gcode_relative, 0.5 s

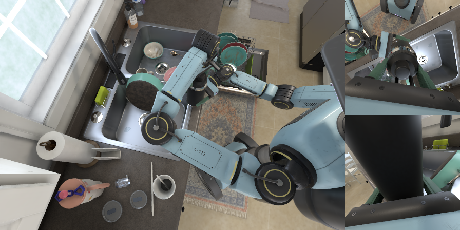R 439 165 1004, -6 97 -22, 100 6 -1, 84. L 444 152 1176, 1 0 -100, -9 100 0, 73. Camera 160 431 1833, 29 -15 -95, -52 -85 -3

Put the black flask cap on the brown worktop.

T1 G91 G1 X1.6 Y-0.9 Z-0.4 A-0.3 B-0.1 C-9.3 S73.3
T2 G91 G1 X-0.2 Y0.3 Z1.3 A-0.2 B0.3 C57.6 S63.3
